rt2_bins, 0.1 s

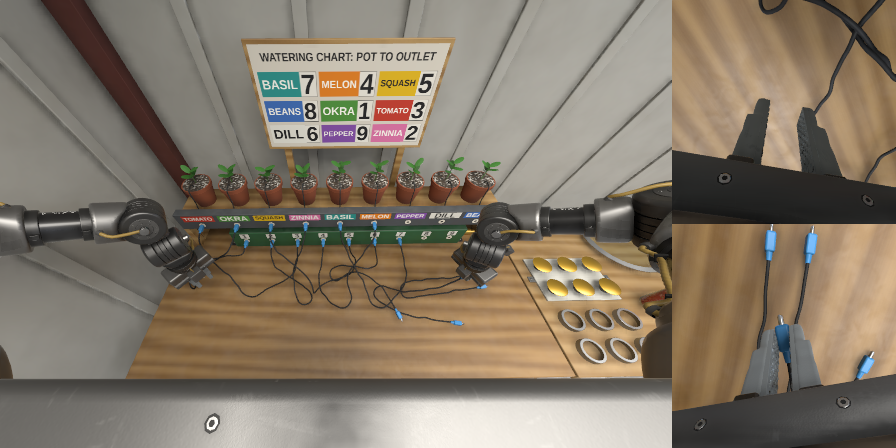R 442 -419 109, 13 -26 -96, -88 -47 1, 12. L 417 408 132, 7 8 -99, 78 -63 0, 27. Base. Head 0 52. Camera 126 0 779, 62 0 -79, 0 -100 0

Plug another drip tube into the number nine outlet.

0 141 125 127 128 127 158 255 128 128 128 128 128 128 193 128 128 128 128 128
